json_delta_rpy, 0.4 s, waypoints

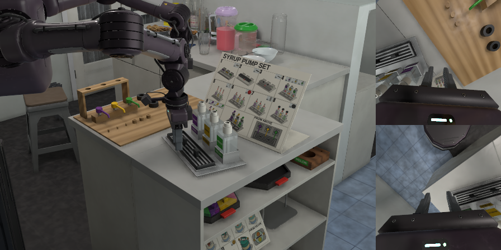R 490 -156 159, 0 0 -100, 4 100 0, 40. L 592 286 169, -2 1 -100, 19 98 0, 25. Base. Camera 280 -1323 783, 18 88 -43, 98 -21 -1

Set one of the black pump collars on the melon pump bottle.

{"right": {"position": {"x": 0.0, "y": -0.1, "z": 0.0}}, "left": {"position": {"x": -52.8, "y": 127.0, "z": -34.0}, "rotation": {"roll": -0.2, "pitch": -0.3, "yaw": -8.0}}, "base": {"forward": 0.1, "left": 0.0, "turn_left": 0.0}}
